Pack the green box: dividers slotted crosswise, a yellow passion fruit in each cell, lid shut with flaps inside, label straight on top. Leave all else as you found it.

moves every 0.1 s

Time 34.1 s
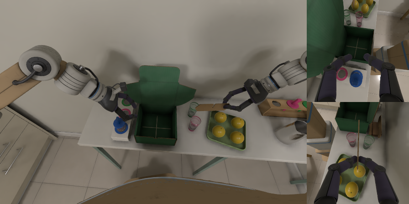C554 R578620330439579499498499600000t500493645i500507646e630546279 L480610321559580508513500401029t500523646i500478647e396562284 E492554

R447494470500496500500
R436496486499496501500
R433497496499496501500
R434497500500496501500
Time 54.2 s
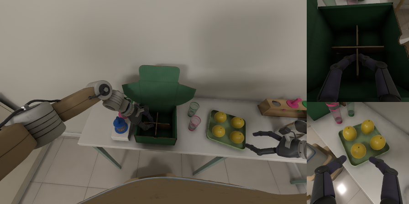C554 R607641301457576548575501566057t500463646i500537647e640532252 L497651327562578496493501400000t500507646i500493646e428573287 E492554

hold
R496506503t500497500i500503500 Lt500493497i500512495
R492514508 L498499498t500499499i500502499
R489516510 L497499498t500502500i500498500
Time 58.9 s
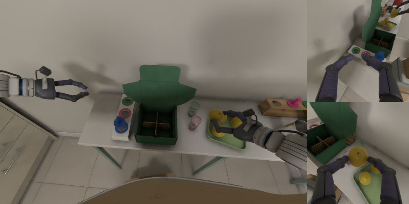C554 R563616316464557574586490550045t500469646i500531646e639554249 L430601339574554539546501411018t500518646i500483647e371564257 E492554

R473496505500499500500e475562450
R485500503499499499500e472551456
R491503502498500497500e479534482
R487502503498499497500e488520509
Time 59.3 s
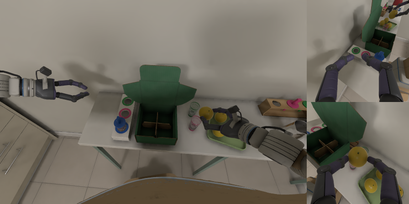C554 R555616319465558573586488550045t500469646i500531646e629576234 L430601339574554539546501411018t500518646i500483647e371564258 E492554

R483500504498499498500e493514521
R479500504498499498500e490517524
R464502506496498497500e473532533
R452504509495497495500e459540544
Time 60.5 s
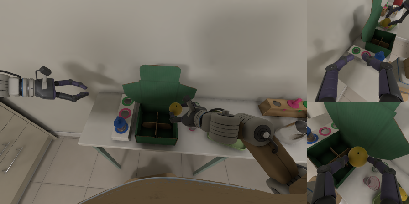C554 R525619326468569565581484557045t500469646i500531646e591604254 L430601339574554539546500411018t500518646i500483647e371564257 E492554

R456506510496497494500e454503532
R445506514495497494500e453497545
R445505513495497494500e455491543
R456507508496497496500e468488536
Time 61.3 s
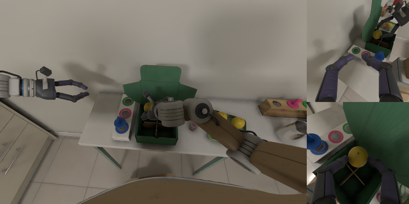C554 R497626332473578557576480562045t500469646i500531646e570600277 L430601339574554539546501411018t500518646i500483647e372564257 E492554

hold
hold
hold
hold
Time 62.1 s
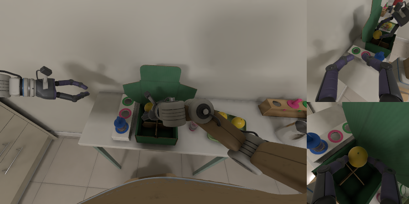C554 R498626332473578557576481563045t500469646i500531646e571600277 L430601339574554539546500411018t500518646i500483647e371564257 E492554

hold
R498513505492500501500
R497527510484500501500
R496535509480500502500
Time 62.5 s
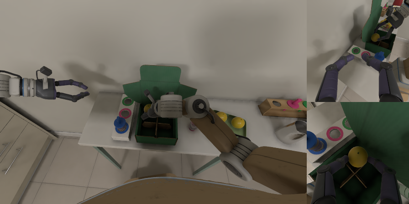C554 R496634335472585545576491565045t500469646i500531646e564602273 L430601339574554539546500411018t500518646i500483647e371564257 E492554

R496533507482500502500
R496528505489500501500
R498523504
R499520503
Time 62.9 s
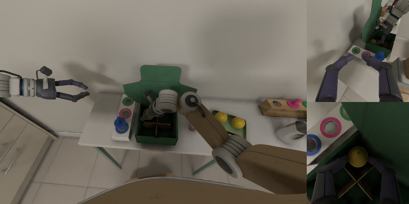C554 R495646337471590533576501565045t500469646i500531646e559600274 L431601339574554539546500411018t500518646i500483647e372564257 E492554

R499519502
R499511501
hold
hold
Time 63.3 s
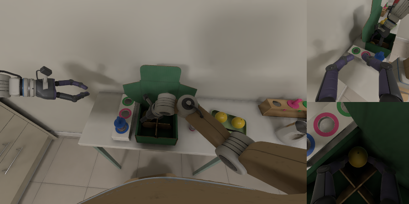C554 R494650338471590533576500565045t500469646i500531646e561600277 L430601339574554539546500411018t500518646i500483647e372564257 E492554

hold
R502498499t500508499i500489498
R502497499t500503500i500496500
Rt500499500i500501500
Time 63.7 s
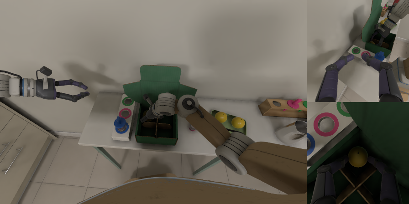C554 R494650338471590533576500565047t500469646i500532647e562600276 L430601339574554539546500411018t500518646i500483647e372564257 E492554

R501494498t500497500i500503500
R503479495t500496500i500504500
R507463492503499500500i500503500e487504489
R517452488515497499500e512507487
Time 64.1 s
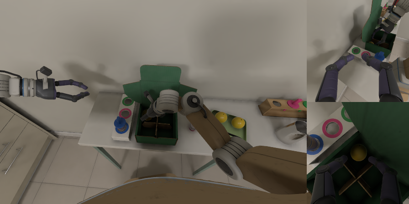C554 R496640336470588536575498566054t500465646i500535647e559601273 L431601339574554539546500411018t500518646i500483647e372564257 E492554

R526451484525494497500t500499500
R537467481522487497500t500499500
R546487484513480496500e522512467
R551497487509477494500e506510469
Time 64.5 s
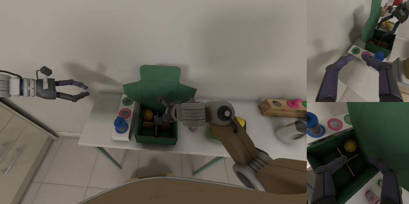C554 R511629330464577552560476577055t500464646i500536647e573605265 L430601339574554539546500411018t500518646i500483647e371564257 E492554

R547500488506480494500e533496498
R543501489505482494500e562484514
R543501489504482494500e572478510
R551500486505478494500e579468496
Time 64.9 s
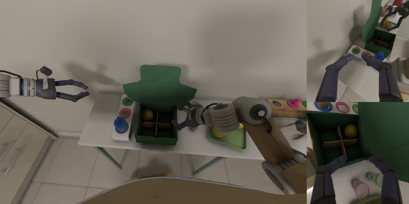C554 R528629325457577548535465587055t500464646i500536647e593601264 L430601339574554539546500411018t500518646i500483647e371564257 E492554

R562497482506473493500e589455483
R568495481508470493500e579448472
R569494481509469493500
R566496482510468492500
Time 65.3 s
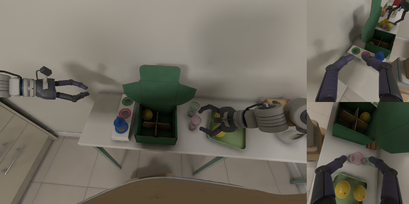C554 R555628318448577537494453588055t500464646i500536647e624582253 L430601339574554539546501411018t500518646i500483647e371564257 E492554

R559498484511469491500
R546500488516468488500
R530500491521467485500e509484488
R520501493523467484500e503495489
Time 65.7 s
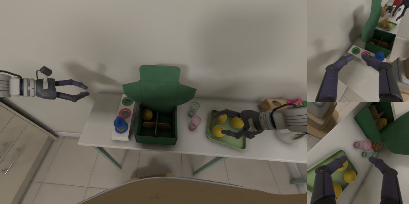C554 R572628313446578531448440561055t500464646i500536647e634568244 L430601339574554539546500411018t500518646i500483647e371564257 E492554

R518502493524467484500
R519503493524467483500
R519503493524467483500
R520503494525467483500
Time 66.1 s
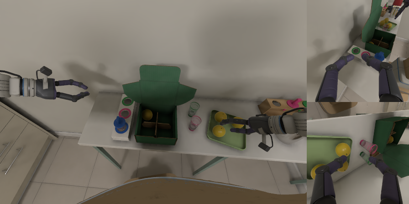C554 R580630311450580534417444508055t500464646i500536647e635565239 L430601339574554539546500411018t500518646i500483647e371564257 E492554

R519503494525467484500
R519503494524467484500
R519504493524467483500
R516506495523469484500
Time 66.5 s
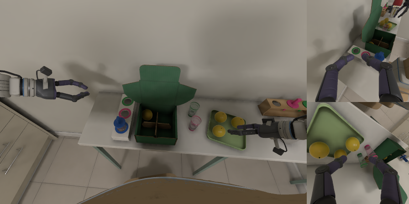C554 R588632309451579538417471453055t500464646i500536647e635564232 L430601339574554539546500411018t500518646i500483647e371564257 E492554

R513510496522471486500
R506516501515481490500
R498521504506492495500
R495517504 L500499499
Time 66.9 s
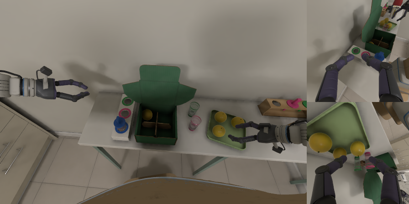C554 R590638310451578540428489432055t500464646i500536647e634565232 L430601339574554539546501411018t500518646i500483647e371564258 E492554

R497508501500500500500
hold
hold
R499498499
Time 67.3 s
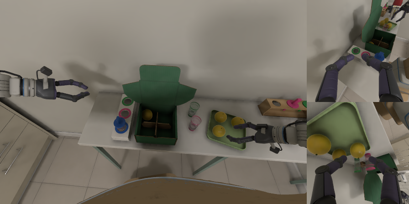C554 R589641310451578540428489432055t500464646i500536647e634566232 L430601339574554539546501411018t500518646i500483647e371564258 E492554

hold
Rt500497500i500503500
R496505502t500496500i500504500
R491512507
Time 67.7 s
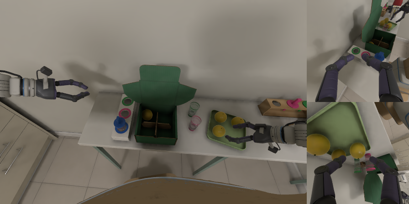C554 R588642311451578539428489432061t500461646i500538647e634567233 L430601339574554539546501411018t500518646i500483647e371564258 E492554

R489516509
R489515509
R489515507
R491513506
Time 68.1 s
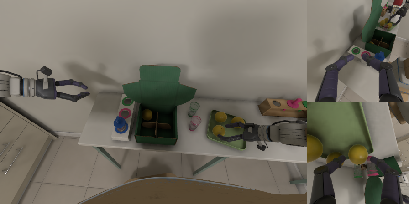C554 R584649315451578539428489432063t500460646i500539647e631573238 L430601339574554539546501411018t500518646i500483647e371564257 E492554

R494508503
R497502501
hold
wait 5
R499498499
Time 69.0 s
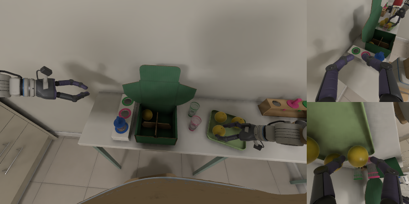C554 R583651316451578540428489432063t500460646i500539647e630575239 L430601339574554539546500411018t500518646i500483647e371564257 E492554

hold
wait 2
R500499499t500510500i500490500
R499500499t500512500i500488500
Rt500512500i500488500
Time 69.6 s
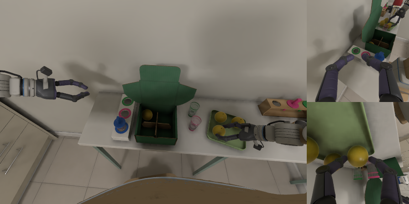C554 R582651316451578540428489432050t500467646i500534647e630575239 L430601339574554539546501411018t500518646i500483647e371564257 E492554

R499500499t500501499i500497499
Rt500504499i500491498
Rt500508497i500486496
Rt500511498i500485497
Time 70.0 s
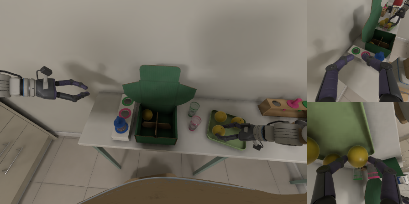C554 R582651316451578540428489432048t500467646i500532646e630576239 L430601339574554539546500411018t500518646i500483647e371564257 E492554

Rt500512498i500485497
R501496499t500511498
R501490498i500485497
R503476497501500500500
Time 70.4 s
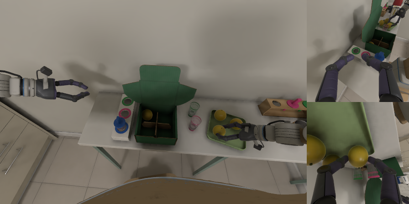C554 R582650316451578540428489432046t500469646i500532646e630575239 L430601339574554539546500411018t500518646i500483647e371564257 E492554

R502462496500501500500
R493453498498506501500
R481452502495513503500
R469462506492520504500
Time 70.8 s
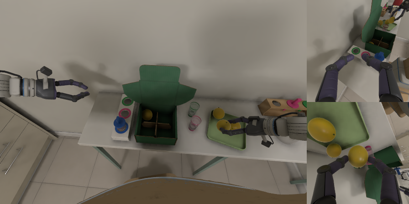C554 R580633316454578542422486439046t500469646i500532646e634567238 L430601339574554539546501411018t500518646i500483647e371564258 E492554

R462472509490524505500
R460479510489525505500
R464482509490523505500e486516550
R468484508492521505500e478520551
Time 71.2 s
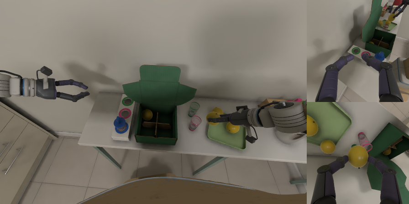C554 R565624320464582544408475471046t500469646i500532646e632569254 L430601339574554539546500411018t500518646i500483647e371564257 E492554

R469484508492520505500e472517558
R468484508492519504500e472499567
R469487508493517503500e476477569
R471490507493516503500e476462565
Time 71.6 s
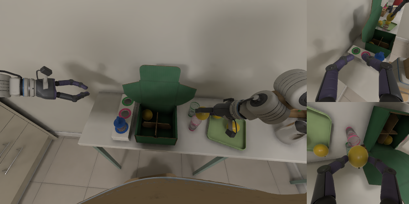C554 R552619324471584545405468498046t500469646i500532646e622569279 L430601339574554539546501411018t500518646i500483647e371564257 E492554

R474493505493516503500e472458559
R474493505493517503500e466457554
R466497508491521504500e451460552
R453503514487529505500e431465550
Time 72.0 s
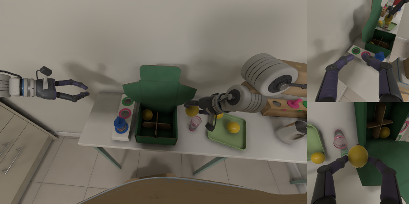C554 R540617327477588542410465525046t500469646i500532646e607553302 L430601339574554539546501411018t500518646i500483647e371564257 E492554

R445508518485534506500e423469541
R445510519486534506500e427474527
R456511515489528505500e443481515
R472512509493518504500e464492506
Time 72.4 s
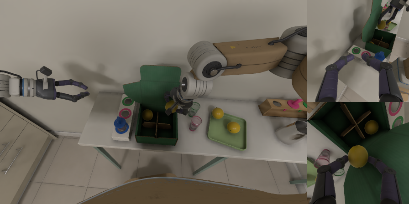C554 R520622334489594533434468568046t500469646i500532647e579542314 L431601338574554539546500411018t500518646i500483647e372564256 E492554

R486511504497509503500e481497502
R495507501499504502500e492498501
Re496497500
hold
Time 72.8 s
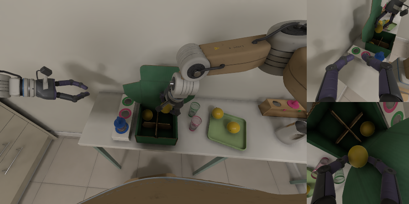C554 R516626336489594531441469575046t500469646i500532647e573541315 L431601338574554539546501411018t500518646i500483647e371564257 E492554

hold
hold
hold
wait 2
R502499499
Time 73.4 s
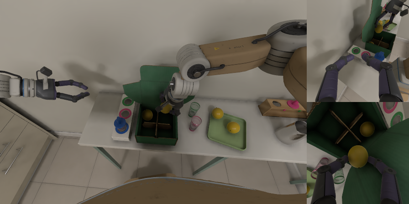C554 R516626336489594531441469574046t500469646i500532647e573541315 L430602338574554539546500411018t500518646i500483647e371564257 E492554

hold
R502498498
R502498498
hold
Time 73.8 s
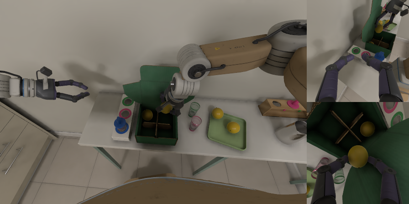C554 R516626336489594531441469574046t500469646i500532647e573541315 L430602338574554539546500411018t500518646i500483647e371564257 E492554

R501501499500500499500
R500514499499500492500
R499529499498500485500e454509498
R497536499498500481500e439512493
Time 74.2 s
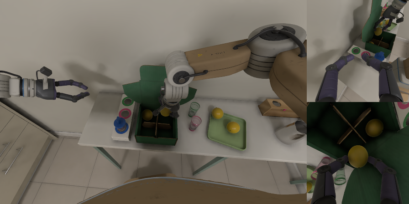C554 R516634336502596529437479575046t500469646i500532647e564543315 L430601338574554539546500411018t500518646i500483647e371564257 E492554

R497533501499500482500e440516488
R499527500500500489500e461517489
R501523499500500496500
R503521499
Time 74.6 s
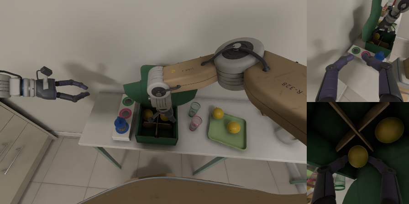C554 R516646336516595528435489575046t500469646i500532647e549549311 L431601338574554539546500411018t500518646i500483647e372564257 E492554

R502519499
R501511499
R501503499
hold
